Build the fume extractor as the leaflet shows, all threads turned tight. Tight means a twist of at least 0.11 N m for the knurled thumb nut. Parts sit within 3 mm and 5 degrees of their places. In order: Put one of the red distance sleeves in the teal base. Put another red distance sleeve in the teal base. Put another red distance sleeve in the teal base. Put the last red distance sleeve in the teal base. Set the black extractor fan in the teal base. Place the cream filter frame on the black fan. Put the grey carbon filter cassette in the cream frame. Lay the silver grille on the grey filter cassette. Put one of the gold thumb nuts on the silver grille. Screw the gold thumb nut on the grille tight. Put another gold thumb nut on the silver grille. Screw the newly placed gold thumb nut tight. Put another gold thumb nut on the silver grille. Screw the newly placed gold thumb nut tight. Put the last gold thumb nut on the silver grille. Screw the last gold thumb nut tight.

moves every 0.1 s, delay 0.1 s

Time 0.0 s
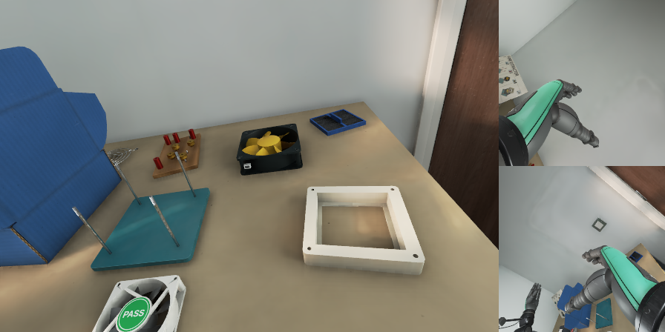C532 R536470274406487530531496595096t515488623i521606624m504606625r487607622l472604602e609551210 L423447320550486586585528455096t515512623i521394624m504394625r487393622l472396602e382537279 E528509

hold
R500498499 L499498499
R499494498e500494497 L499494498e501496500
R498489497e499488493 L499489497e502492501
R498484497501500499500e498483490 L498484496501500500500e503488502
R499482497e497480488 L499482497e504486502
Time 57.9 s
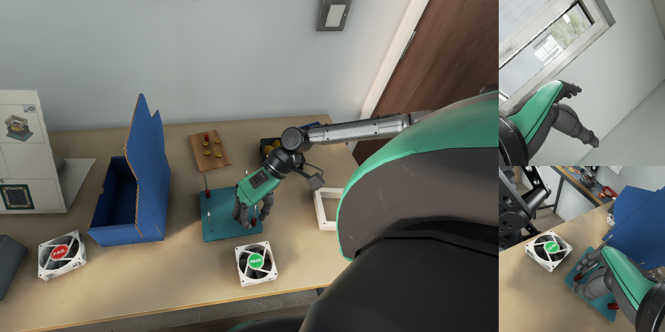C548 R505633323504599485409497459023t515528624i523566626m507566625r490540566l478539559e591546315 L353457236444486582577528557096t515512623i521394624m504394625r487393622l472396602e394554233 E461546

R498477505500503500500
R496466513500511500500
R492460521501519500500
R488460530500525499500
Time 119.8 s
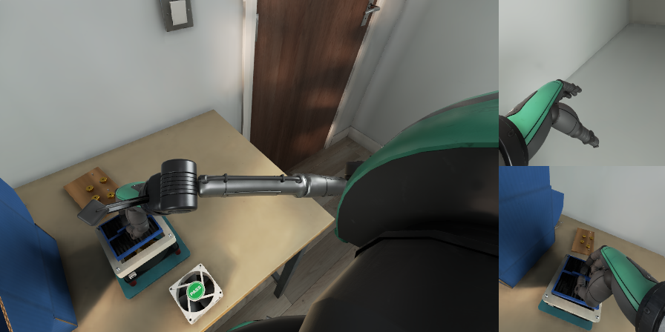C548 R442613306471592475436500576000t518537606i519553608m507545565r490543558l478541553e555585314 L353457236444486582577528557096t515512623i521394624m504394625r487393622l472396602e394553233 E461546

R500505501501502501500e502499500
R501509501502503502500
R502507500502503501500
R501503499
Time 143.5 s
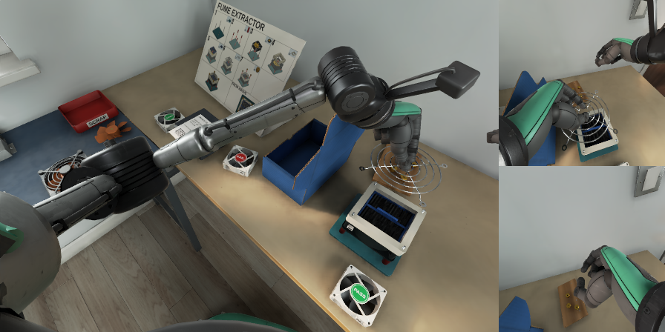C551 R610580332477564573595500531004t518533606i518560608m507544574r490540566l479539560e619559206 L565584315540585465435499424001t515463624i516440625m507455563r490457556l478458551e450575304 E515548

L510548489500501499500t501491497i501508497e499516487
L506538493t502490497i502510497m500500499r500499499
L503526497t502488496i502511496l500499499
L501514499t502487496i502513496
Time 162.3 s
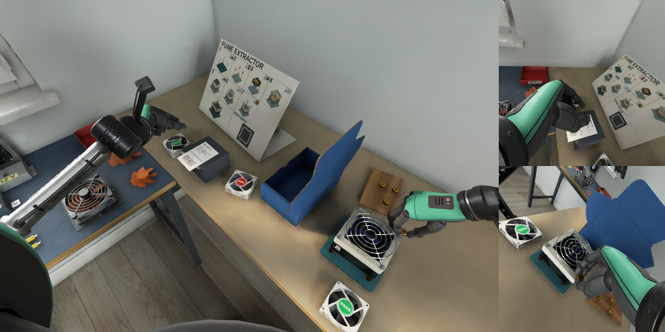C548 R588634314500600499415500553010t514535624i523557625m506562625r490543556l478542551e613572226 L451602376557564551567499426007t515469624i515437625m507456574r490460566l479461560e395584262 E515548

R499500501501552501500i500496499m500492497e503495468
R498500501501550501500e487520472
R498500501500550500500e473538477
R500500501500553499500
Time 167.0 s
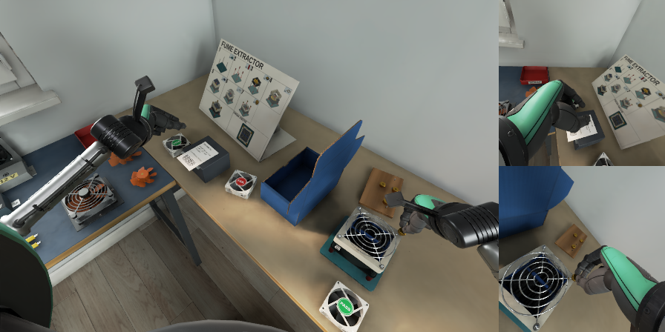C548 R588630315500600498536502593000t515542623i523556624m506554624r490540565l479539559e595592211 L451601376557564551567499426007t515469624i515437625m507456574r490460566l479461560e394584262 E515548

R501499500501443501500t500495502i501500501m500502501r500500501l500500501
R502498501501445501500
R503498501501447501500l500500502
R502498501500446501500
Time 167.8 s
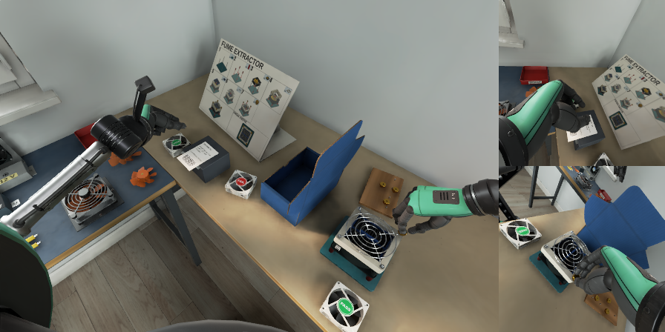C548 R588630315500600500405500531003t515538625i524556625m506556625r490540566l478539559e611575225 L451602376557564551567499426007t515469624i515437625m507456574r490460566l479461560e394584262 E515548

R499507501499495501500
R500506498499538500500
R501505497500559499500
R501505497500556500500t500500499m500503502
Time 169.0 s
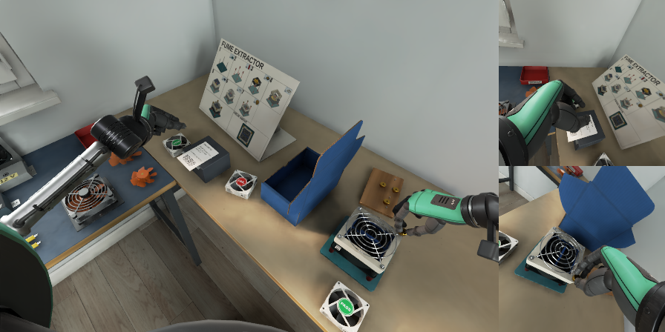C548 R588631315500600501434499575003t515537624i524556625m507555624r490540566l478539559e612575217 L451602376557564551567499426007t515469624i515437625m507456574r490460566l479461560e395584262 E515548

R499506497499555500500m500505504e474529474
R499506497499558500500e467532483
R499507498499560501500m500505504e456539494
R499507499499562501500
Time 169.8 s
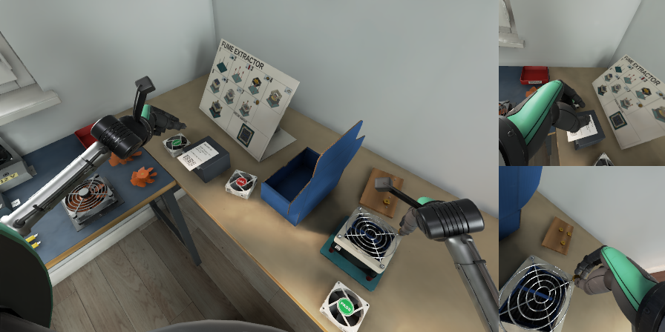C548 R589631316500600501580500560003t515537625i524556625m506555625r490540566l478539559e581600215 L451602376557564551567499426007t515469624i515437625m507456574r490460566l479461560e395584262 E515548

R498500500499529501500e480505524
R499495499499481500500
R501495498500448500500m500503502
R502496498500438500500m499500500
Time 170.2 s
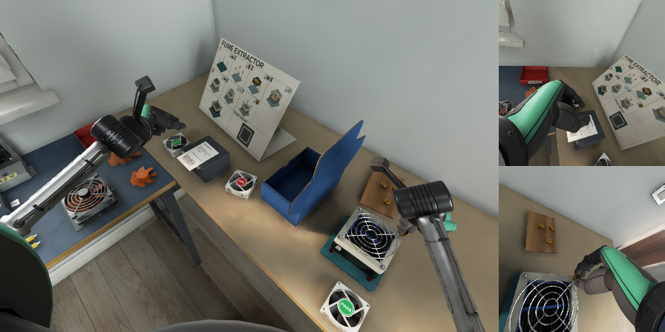C549 R588630315500600499588501547006t515537625i524556625m507561628r490540566l478539559e573603223 L451602376557564551567499426007t515469624i515437625m507456574r490460566l479461560e395584261 E515548

R501498498500437501500m499496498e555470463
R500498499501437501500m500496497
R500498500501437501500m500497498
R501499500501439501500e546460499
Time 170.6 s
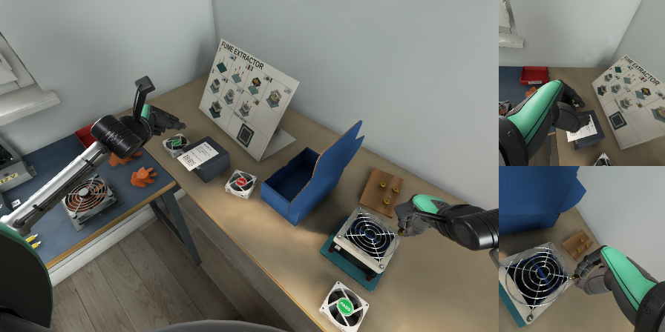C548 R587630315501600499519501598004t515537625i524556625m506557626r490540566l478539559e593593209 L451602376557564551567499426007t515469624i515437625m507456574r490460566l479461560e394584262 E515548

R502498501501441502500
R502499500500442502500e521480523
R503498501500442501500
R501498501500439501500
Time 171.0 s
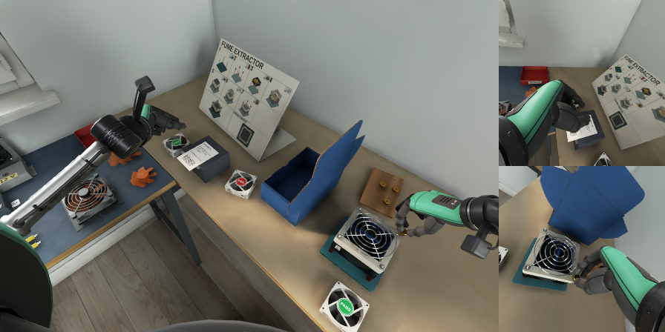C548 R588630314501600499440502580004t515537625i524556625m506556625r490540566l478539559e608579213 L451602376557564551567499426007t515469624i515437625m507456574r490460566l479461560e394584262 E515548

R501500502500437502500
R500506502500437502500
R500508501500459501500
R499507500500506500500
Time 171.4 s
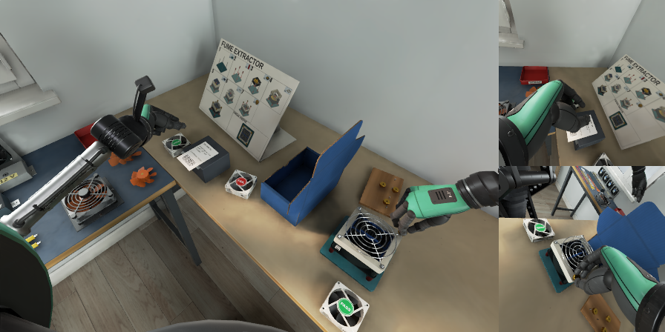C548 R588631315500600500400500507004t515537625i524556625m506556625r490540566l478539559e607578233 L451602376557564551567499426007t515469624i515437625m507456574r490460566l479461560e394584262 E515548

R500506498499545500500
R501506497499561500500t500501499
R501506497499562500500m500503502e503501447
R499506498500560500500e492510454
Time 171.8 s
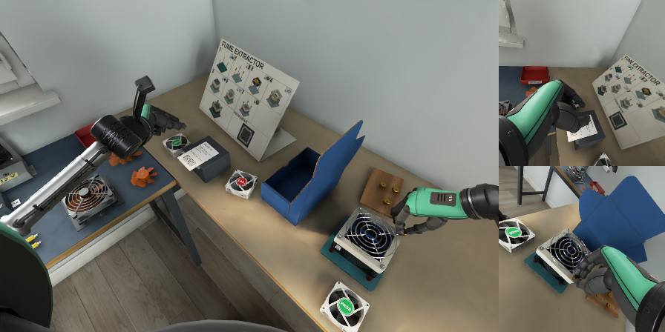C548 R588631316500600500420500560003t514537624i524556625m506555624r490540566l478539559e608579224 L451601376557564551567499426007t515469624i515437625m507456574r490460566l479461560e395584262 E515548

R499506498500559500500t501500500m501502503e480520463
R498506498500560500500m501503503e470529473
R498506498499561501500t502501500e459535485
R498506498499562501500m501504503
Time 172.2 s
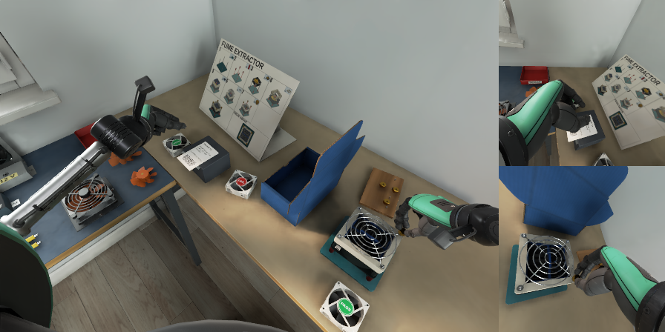C548 R588631315500600500490500600003t514537624i524556625m506555624r490540566l478539559e602585209 L451602376557564551567499426007t515469624i515437625m507456574r490460566l479461560e395584262 E515548

R498506498499564501500
R498506499500565500500m500503503
R498506500500564500500m500503504
R498504500499564500500t500499500m500504504
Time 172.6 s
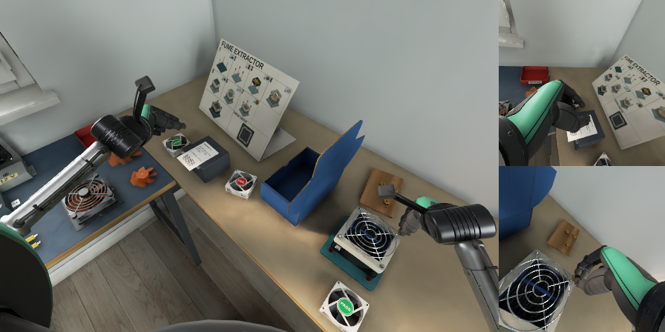C548 R588631316500600501571500570003t516538624i524556625m506556624r490540566l478539559e581600213 L451602376557564551567499426007t515469624i515437625m507456574r490460566l479461560e395584262 E515548

R498502500499553501500e460508543
R498498500499510501500
R499495499499466500500t499500500
R501495498500442500500m500502501e546488456
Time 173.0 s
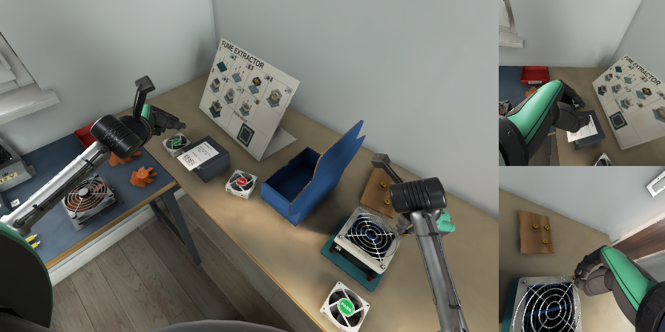C549 R588630315499600499593501536005t516537624i524556625m506558627r490540566l478539559e567604225 L451602376557564551567499426007t515469624i515437625m507456574r490460566l479461560e395584261 E515548

R501497498501437501500m500499498e554479458
R501499498501437501500m500497497
R500499499501437501500
R501499500501437501500
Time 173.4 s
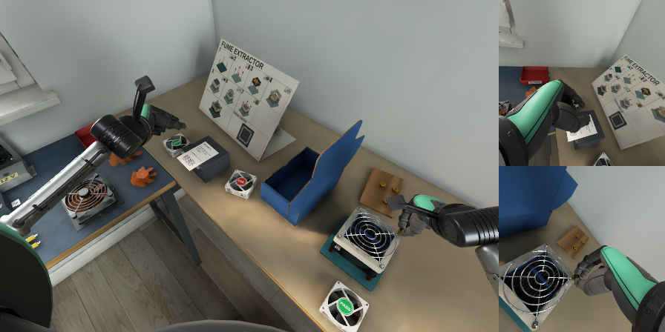C548 R587630315500600498532501595004t515537624i524556625m506557626r490540566l478539559e586597210 L451601376557564551567500426007t515469624i515437625m507456574r490460566l479461560e394584262 E515548

R502498501501438501500e546463506
R503498501500439502500
R503498501500440502500e519483531
R502498501501439502500
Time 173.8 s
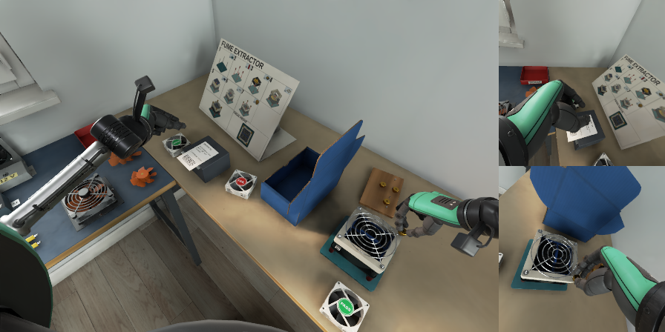C548 R588630315501600498447502585004t515537624i524556625m507557625r490540566l478539559e605583211 L451601376557564551567499426007t515469624i515437625m507456574r490460566l479461560e394584262 E515548

R500499501501437502500
R500503502500437501500
R501507502500445501500
R500508501499486500500
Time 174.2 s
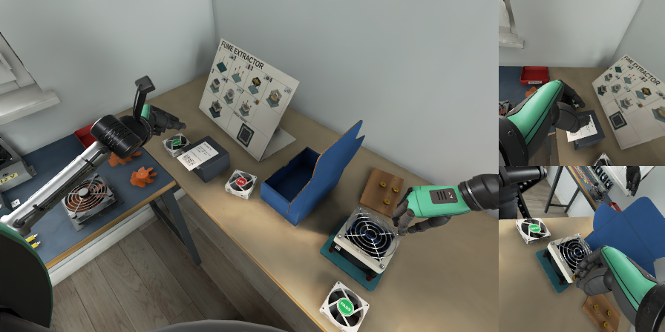C548 R588631315500600500401500514004t515537624i524556625m507557625r490540566l478539559e606580230 L451602376557564551567499426007t515469624i515437625m507456574r490460566l479461560e394584262 E515548

R500506499499532500500
R501506496499558499500
R501506496500563500500i500501500m500502502e502506443
R500506497500562500500m500502502e497506450
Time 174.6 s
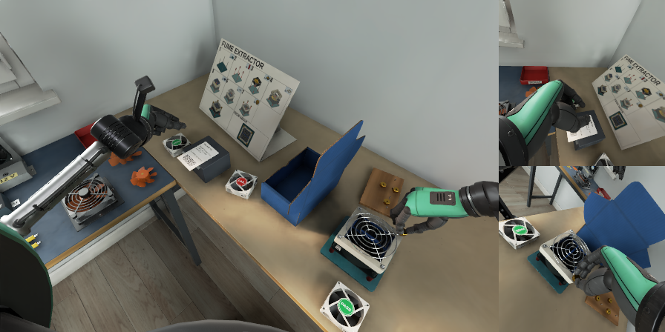C548 R588631316500600500415500553003t514537624i524556625m506555624r490540566l478539559e607581226 L451602376557564551567499426007t515469624i515437625m507456574r490460566l479461560e395584262 E515548

R500506498499560500500t502500501m500502503e491508459
R499506498499559500500e481517470
R498506498500559500500m500503503e467528480
R498506498500561500500e453537492
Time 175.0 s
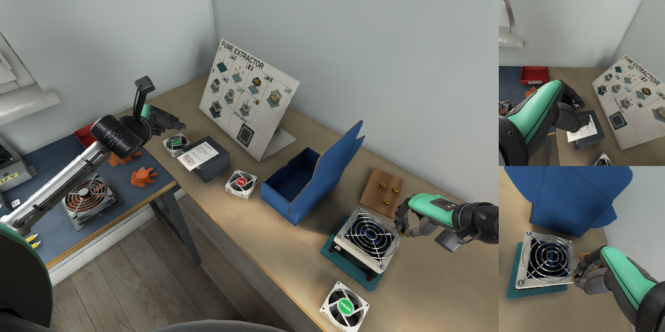C548 R588631315500600500482500598003t514538625i524556625m506555624r490540566l478539559e603584210 L451602376557564551567499426007t515469624i515437625m507456574r490460566l479461560e395584262 E515548

R498506498500563501500m500504503
R498506499500565501500t502499500
R498506500499565501500m501504503
R498506500499564501500e448520542
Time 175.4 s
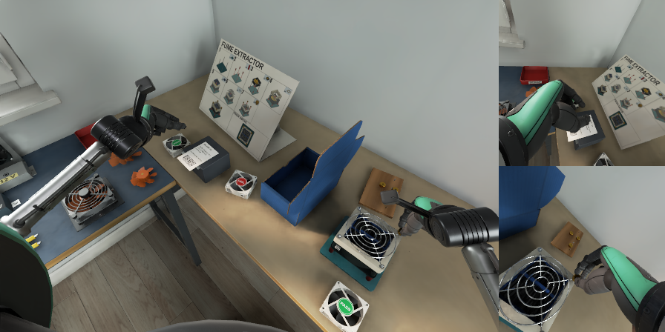C548 R588632316500600500564500577003t515538625i524556625m506555625r490540566l478539559e583599211 L451602376557564551567499426007t515469624i515437625m507456574r490460566l479461560e395584262 E515548

R498506501499563500500t501499500m501505503e467508548
R498506501500546500500m501504503e486501537
R498506501500523500500t499500500e496499518
R498506500
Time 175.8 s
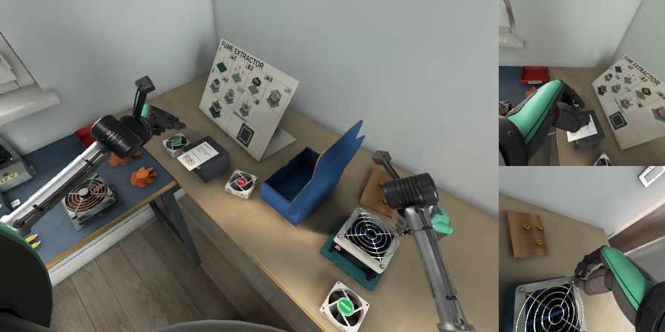C548 R588631316500600500599500514004t516537625i524556625m507556625r490540566l478539559e569604228 L451602376557564551567499426007t515469624i515437625m507456574r490460566l479461560e395584262 E515548

Rm500504504
hold
hold
hold
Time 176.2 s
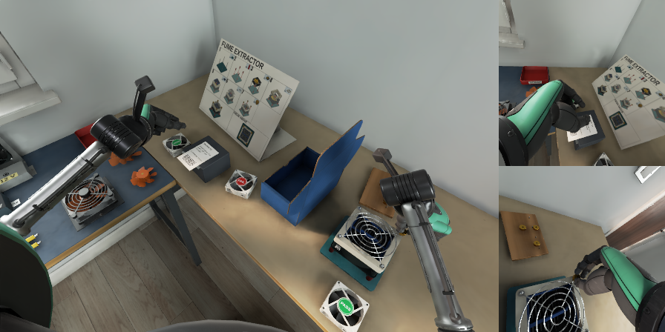C548 R588631316500600500599500512004t515537625i524556625m506556626r490540566l478539559e569603230 L451601376557564551567499426007t515469624i515437625m507456574r490460566l479461560e395584262 E515548

R499502500
R499497500500496501500
R500496500500476501500
R501495500501453501500m500502501
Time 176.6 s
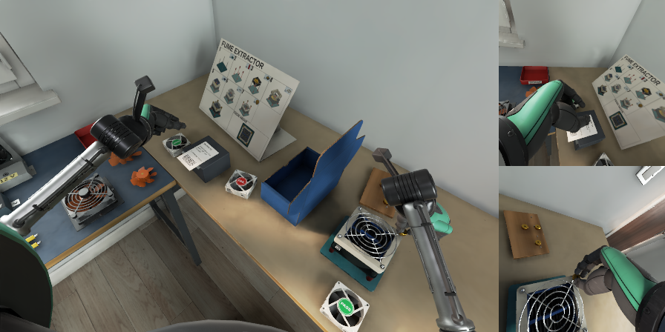C548 R588630315499600499598501518006t515537625i524556625m506559628r490540566l478539559e569603229 L451602376557564551567499426007t515469624i515437625m507456574r490460566l479461560e395584262 E515548

R501496498501440500500m500498498e548484453
R501497497501437500500m500497497e554475456
R501499498501437501500
R500499500501438501500m500499499
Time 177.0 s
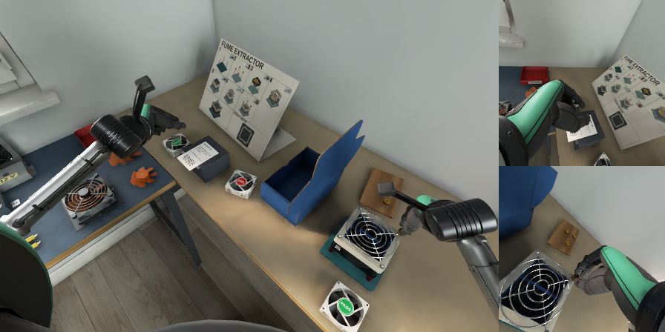C548 R588630315500600498553501584005t515537625i524556625m506557626r490540566l478539559e586598214 L451601376557564551567499426007t515469624i515437625m507456574r490460566l479461560e394584262 E515548

R500498501501439501500
R501498500501441501500
R502498500501443502500
R503498501501444502500
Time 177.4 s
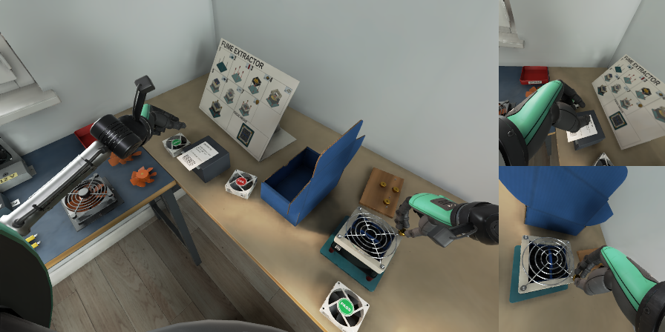C548 R587630314501600499471502596004t515537625i524556625m506557626r490540566l478539559e606582209 L451601376557564551567499426007t515469624i515437625m507456574r490460566l479461560e394584262 E515548

R503498501500442501500
R502499501500439501500
R500502502500437502500
R499506502500437502500
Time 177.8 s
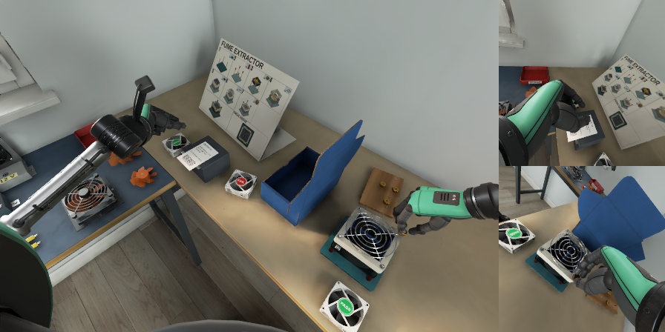C548 R588630315501600500410501543004t515537625i524557625m506557626r490540566l478539559e610577222 L451601376557564551567499426007t515469624i515437625m507456574r490460566l479461560e394584262 E515548

R499507501500468501500
R500506500500516500500
R501506497499550499500
R501506497499562499500
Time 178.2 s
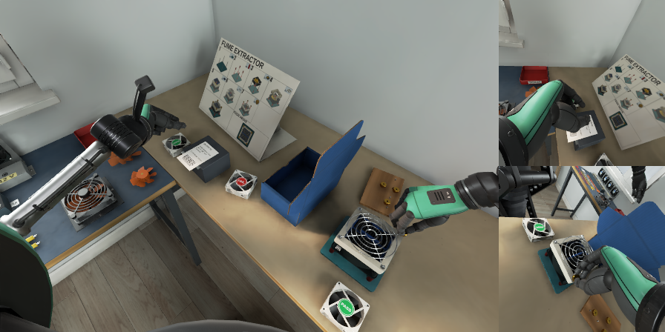C549 R588631315500600501403499525004t515537625i524557625m506555624r490540566l478539559e608578232 L451602376557564551567499426007t515469624i515437625m507456574r490460566l479461560e395584261 E515548

R501506497499562500500m500502502e503500449
R499506498500560501500e488514456
R499506498500559500500e477524465
R499506498499558500500e468530476
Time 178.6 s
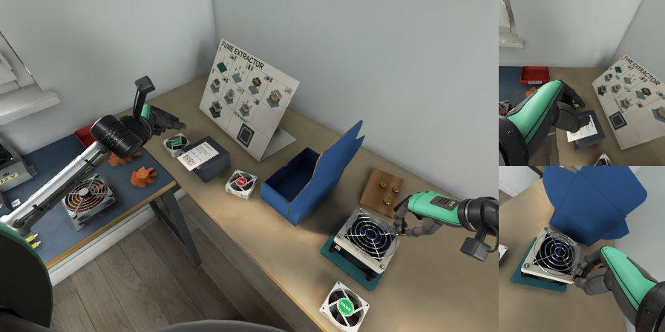C548 R588632315500600500455500589004t514537625i524557625m506555624r490540566l478539559e608579213 L451602376557564551567499426007t515469624i515437625m507456574r490460566l479461560e394584262 E515548

R498506498499559500500m500503503e460535488
R498506498500561501500t502500500e449540500
R498506499500563500500e443540513
R498506499499564500500m501503503e441534527
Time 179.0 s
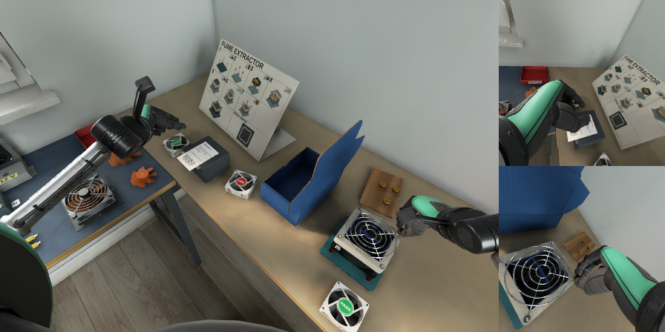C548 R588631315500600501535500594003t515538624i524557625m506555624r490540566l478539559e593593208 L451602376557564551567499426007t515469624i515437625m507456574r490460566l479461560e394584262 E515548

R498505500499565501500e443526538
R498504500500565501500e450516546
R498501500500549500500t499500500m500503503e467507539
R498497500499505500500m500503503
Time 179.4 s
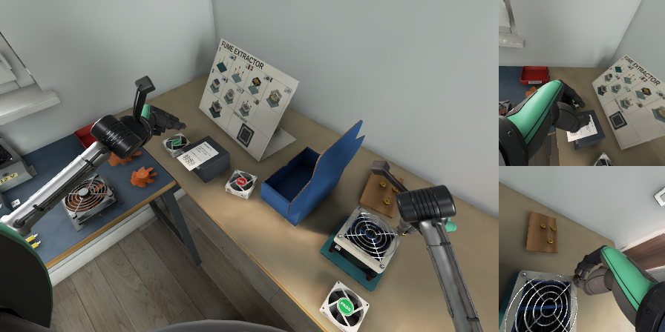C548 R588631316500600500595500532004t516537624i524557625m507557625r490540566l478539559e571604222 L451602376557564551567499426007t515469624i515437625m507456574r490460566l479461560e395584262 E515548

R500494499499463500500
R501495498500442500500m500502501
R501496498501437501500m500499498
R501498498501436501500m500498498
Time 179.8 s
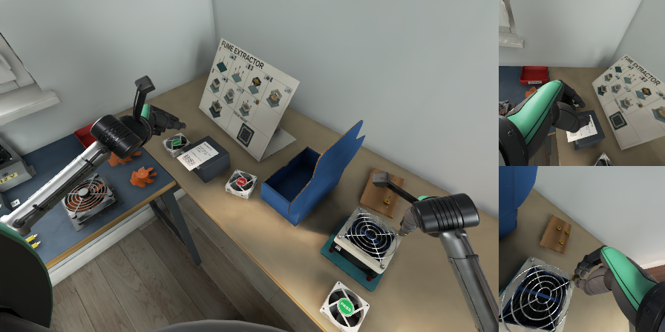C548 R588630315500600498568501573005t515537624i524556625m506559628r490540566l478539559e578602217 L451602376557564551567499426007t515469624i515437625m507456574r490460566l479461560e394584262 E515548

R501498500501437501500m500498498
R501499500501439501500e550462492
R502498501501440501500
R503498500501440502500e530473519
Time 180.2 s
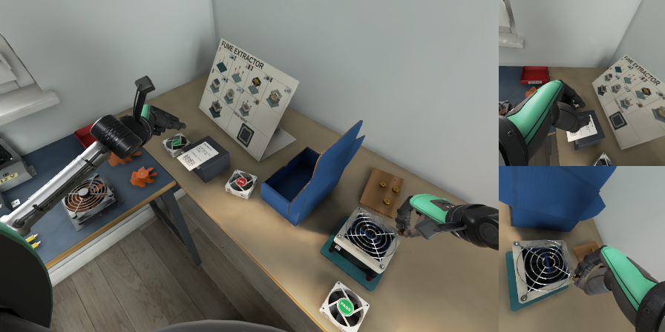C548 R587630314501600498486502599004t515537624i524557625m506557625r490540566l478539559e599588208 L451602376557564551567499426007t515469624i515437625m507456574r490460566l479461560e394584262 E515548

R503498501500440502500
R501499501500439502500
R501499502501438501500
R501503502501437501500
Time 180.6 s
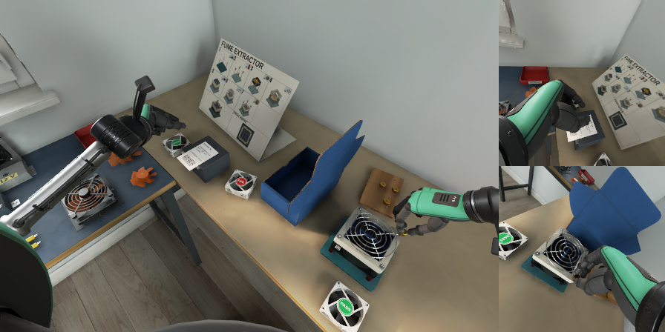C548 R588630315500600499416501555004t515537624i524557625m506557625r490540566l478539559e608580219 L451601376557564551567499426007t515469624i515437625m507456574r490460566l479461560e394584262 E515548

R500507502500445501500
R499507501499486501500
R500506499499532500500
R501506497499558499500
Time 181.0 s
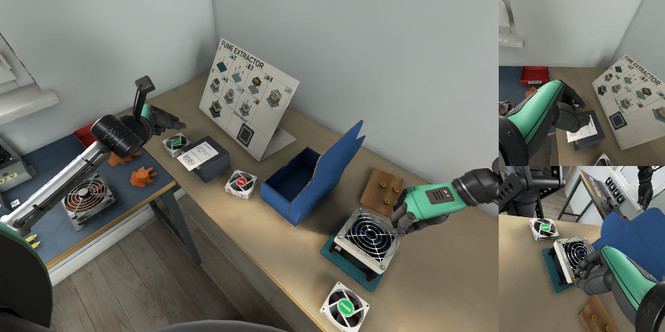C549 R588631315499600500401499513003t515537624i524556625m506555624r490540566l478539559e606579235 L451602376557564551567499426007t515469624i515437625m507456574r490460566l479461560e395584261 E515548

R501506496500563499500m500502502e502505444
R500506497500562500500m500502502e498505450
R499506498499560501500t502500500e492507460
R499506498499558501500m500502503e483515471
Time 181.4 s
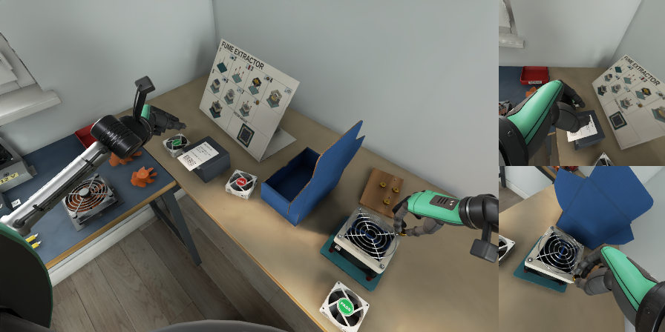C548 R588632315500600500445500583003t514538624i524556625m506555624r490540566l478539559e607581216 L451602376557564551567499426007t515469624i515437625m507456574r490460566l479461560e395584262 E515548

R498505498500558500500e470527481
R498506498500559500500t502500500e456537492
R498506498500562500500m501504503
R498506499499564501500
